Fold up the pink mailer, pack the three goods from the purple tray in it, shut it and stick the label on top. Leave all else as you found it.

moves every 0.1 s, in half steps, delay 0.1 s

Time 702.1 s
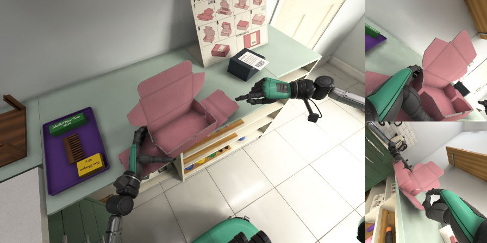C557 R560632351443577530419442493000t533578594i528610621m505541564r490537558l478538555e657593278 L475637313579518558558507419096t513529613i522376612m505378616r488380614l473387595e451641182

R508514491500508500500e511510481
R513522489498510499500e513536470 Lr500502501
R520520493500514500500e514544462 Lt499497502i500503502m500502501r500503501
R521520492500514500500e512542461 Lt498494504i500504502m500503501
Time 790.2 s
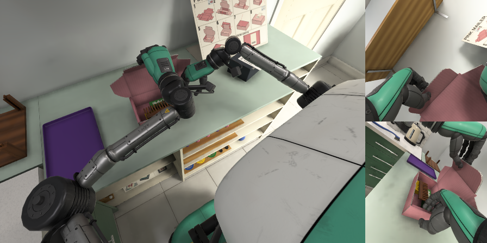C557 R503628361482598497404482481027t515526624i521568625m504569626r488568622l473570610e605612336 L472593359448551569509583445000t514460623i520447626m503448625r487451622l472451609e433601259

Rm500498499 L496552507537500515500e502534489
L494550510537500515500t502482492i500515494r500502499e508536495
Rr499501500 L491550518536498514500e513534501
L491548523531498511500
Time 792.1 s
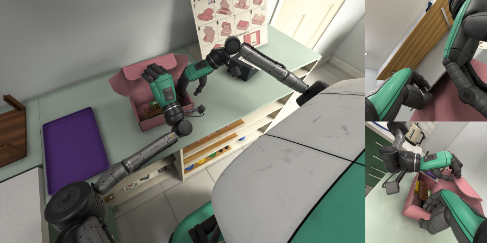C557 R502629361482598497404482480027t515526624i521568625m504568625r487568621l473570610e605612336 L471604363443514581494598479019t516469624i520434626m504437626r488443621l472442609e436611259

Lt499510500i501488497m501488498r500484500
Lt500504500i501493498m500496499r501489499
Li501499499r501494498
Li501502500r500499499
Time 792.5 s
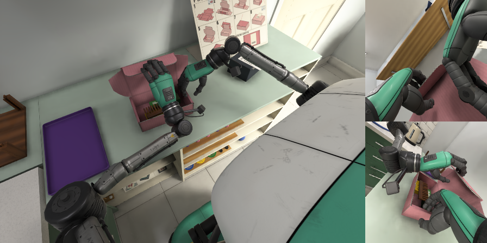C557 R502628361482598497404482480027t515526624i521568625m504568626r488568622l473570610e605612336 L471604363443514581494598479041t515479624i521422623m504425625r488426621l472427609e436611259

Li501504501m500503501r500502500
L505502496i500505501m500504500r500503501
Rm499497499 L530496457i500506501m500505500
L552490421i500506501e494508487
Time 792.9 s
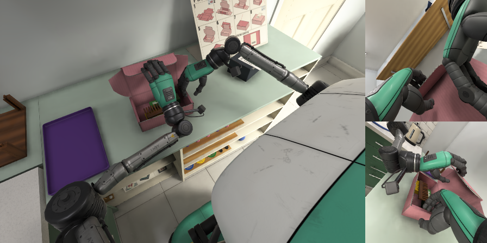C557 R502628361482598497404482480027t515526624i521568625m504568626r488568622l473570610e605612336 L472604361443514581494597479038t515478624i522424625m504427625r488427621l472426609e436611258

L533486429496504500500i500505500m500503500e482496480
R503502502m500497499 L497488454489510496500i499504500m500501500e466486463
R502484501 L458488465477520488500m500499500e439468426
R502466501 L433486464468530483500i500499500e423448391
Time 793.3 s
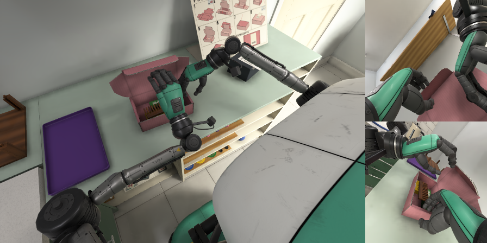C557 R503628361483598496404482480027t515526624i521568625m504568625r487569622l473570610e605611336 L477602348448521583495596472034t515478624i521430625m504430625r488427622l472426609e428608249

R500466500r500499500 L433488467468530479500e433446386
R499480497m500502500r500499499 L443492471473524475500e456452399
R500488500 L449492476474520473500
R503492502m500502501 L450494479475520471500
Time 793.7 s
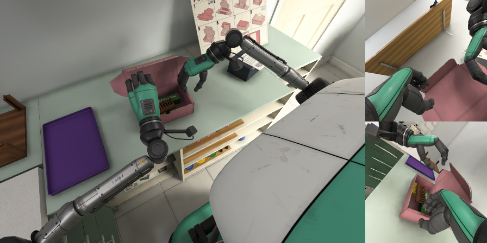C557 R503622361483598496403483481026t515526624i521568625m504566625r487568622l473570610e604609337 L464601341471547584504588452035t515478624i521429625m504429625r488427622l472426609e418597226

R511494509493512500500 L450494482479518469500
R520492514485524498500 L450494482481514465500
R525492517481526496500 L452494483481512465500
R525490520480528498500 L454494484480514463500t500503500i500497500m500496500r500497500l500496500
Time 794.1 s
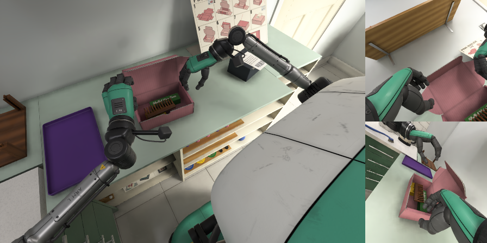C557 R505621363484598491402483493026t515526624i521568625m504567626r487568621l473570610e606608337 L454600336495563577519577438035t515478624i521428625m504429625r488427622l472426609e417591210

R530486527477538500500 L452494487477512456500t500504500i500496500r500496500l500495500
R534484532471546501500 L449494493476510451500
R533480531467548504500e534486490 L449492504475508448500e501472487
R526478530468548507500e534486490 L449492516477504449500m500499500e500474507
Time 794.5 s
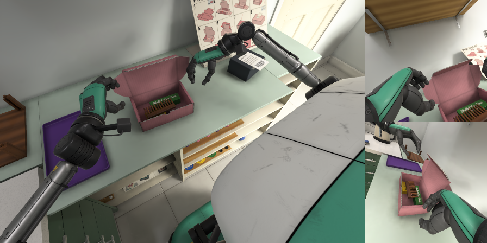C557 R512617370477594475406485530026t515526624i521568625m504567626r487568621l473570610e613606335 L443599334529571564539553424042t515482624i521425625m504425625r488424622l472422609e417585203

R519476530471550510500 L447492531475500448500
R513474529468552514500 L443494545473498444500
R506470529468554518500t500494500i500505500m500506500r500505500l500505500 L443490557473496444500
R500470528470554519500t500492500i500508500m500508500r500508500l500508500 L447492566469496447500
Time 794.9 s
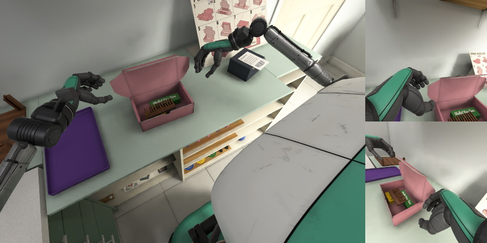C557 R514611376457584466426489567029t515525624i521569625m504569626r487570621l473572610e619605333 L431597342556563553555519419043t515482624i521425625m504424625r488423622l472421609e416582213

R495466527472554523500 L461492554475496460500
R491460527473556526500 L484496527488498481500
R491456527476556528500
R489452526480556530500
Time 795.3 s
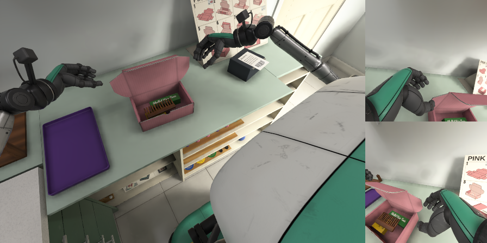C557 R511602383430567474461496592042t515518624i521575625m504575626r487576621l473578610e623603331 L426596349567557547557500418043t515482624i521425625m504424625r488423622l472421609e417582223

R490462520484542523500 L499498497
R494482510493520512500
R498496503498506503500
hold
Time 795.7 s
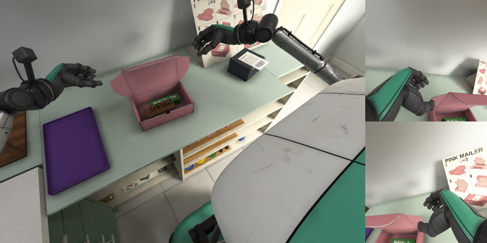C557 R509596386420557484480500598042t515518624i521576625m504575626r487576621l473578610e623603331 L426596349567558547558500418043t515482624i521425625m504424625r488423622l472421609e417582223

hold
hold
hold
R500502500 L499500497
hold
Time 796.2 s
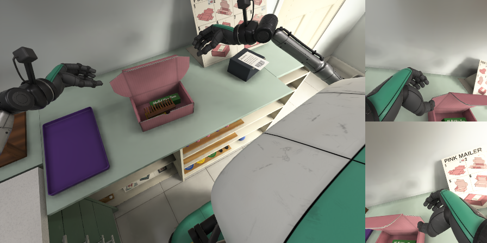C557 R510596386420557484480500598042t515518624i521576625m504575626r487576621l473578610e623603331 L426596349567558547558500418043t515482624i521425625m504424625r488423622l472421609e417582223

R500502500 L501498498
hold
hold
R483512497 L515512509
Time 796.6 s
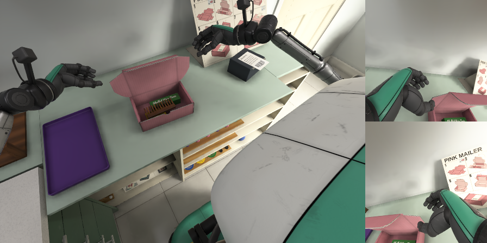C557 R509597386420557484480500598042t515518624i521576625m504575626r487576621l473578610e623603331 L427596349567557547558500418043t515482624i521425625m504424625r488423622l472421609e417582223

R468526495 L531524518
R462534494 L538530523
R462532494t500504500i500498500m500497500r500498500l500499500 L537530524501498498500t500497500i500502500m500503500r500503500l500503500
R460528492t500506500i500496500m500494500r500495500l500497500 L535530523t500495500i500504500m500505500r500505500l500505500e504498521
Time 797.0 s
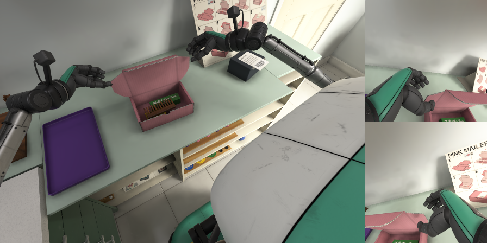C557 R502603384420557483480500598041t515519624i521575625m504575626r487576621l473578610e618607332 L433602354567557548558500419042t515482624i521425625m504425625r488424622l472422609e417583226

R462526494i500496500 L534526521m500505500r500505500l500505500e504496516
R477514496t500504500i500496500m500495500r500495500l499497500 L521514512t500496500i500504500m500505500r500505500l500505500
R492506498i500496500r500496500l499497500 L507506504t500497500i500504500m500504500r500504500l500504500
R499500497t500505499i500498500m500498499l500495500 Lt500499500i500501500m500501500
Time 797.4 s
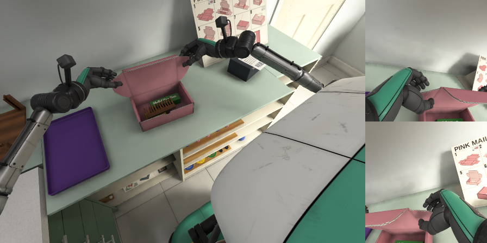C557 R497607383420557484480500598028t515525624i521569625m504568626r487569621l472573610e614609333 L438606357567557548558500419030t515476624i521431625m504432625r488431622l472429609e418583229

Rt500501500i500499500l500498500 Lt500495499i500502500m500501500
Rt500503500i500498500m500499500l500498500 Lt500499500
Rt501508498i500495499m500498500 Lt500497500m500502500
Rt500504500i500496500m500496500r500496500l500495500 Lt499500500m500502500r500502500l500503500
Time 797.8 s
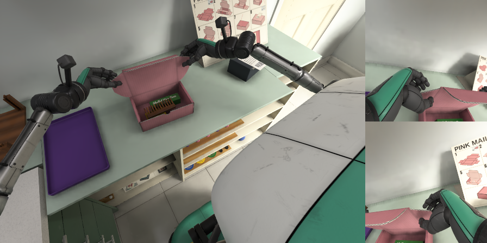C557 R497607383420557484480500598022t516530624i521567625m504566625r488568621l472571610e614609333 L438606357567557548558500419027t516474624i521432625m504433625r488432622l472430609e418583229

Rt499502500i500497500m500495500l500495500 Lt499497500i500504500m500505500r500505500l500505500
Rt499500501i500497500m500496500r500496500l500494500 Lt500497500m500505500r500505500l500505500
Rt500502500i500496500m500496500r500496500l500494500 Li500504500m500505500r500505500l500506500
Rt500503500m500495500r500496500l500494500 Lt500497500i500504500m500505500r500505500l500506500
